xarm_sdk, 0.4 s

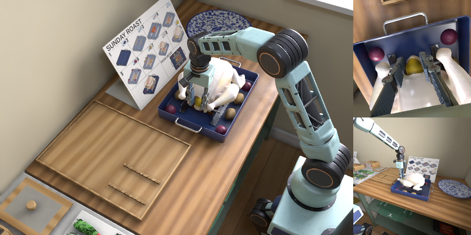R 510 -158 108, 0 0 -100, 100 5 0, 36. Base. Camera 124 677 1148, 31 -55 -78, -87 -49 0
arm.set_servo_cartesian([509.6, -158.4, 107.8, -179.9, 0.0, 93.1])
arm.set_gripper_position(219)
base.move(0.0, 0.0, 0.0)

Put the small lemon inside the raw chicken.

arm.set_servo_cartesian([508.8, -138.2, 108.9, -179.7, 7.6, 92.1])
arm.set_gripper_position(201)
base.move(0.0, -0.1, 0.0)
